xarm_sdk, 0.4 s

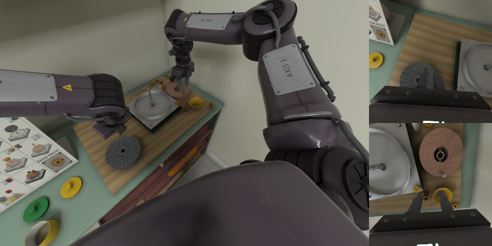R 620 -260 1010, 0 0 -100, 31 -95 0, 40. L 487 106 1016, 44 25 -86, 50 -87 0, 15. Base. Head -25 54. Camera 122 -32 1439, 52 -25 -82, -43 -90 0
right.set_servo_cartesian([620.5, -260.2, 1009.6, -179.9, -0.1, 18.1])
right.set_gripper_position(312)
left.set_servo_cartesian([487.0, 106.3, 1015.6, 180.0, -30.2, 29.9])
left.set_gripper_position(114)
base.move(0.0, 0.0, 0.0)
head.move(-25.3, 54.5)

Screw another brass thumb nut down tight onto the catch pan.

right.set_servo_cartesian([637.6, -292.6, 1034.4, -179.9, 0.0, 18.1])
left.set_servo_cartesian([487.7, 105.8, 1015.7, 179.9, -30.2, 29.9])
base.move(0.0, -0.1, 0.0)
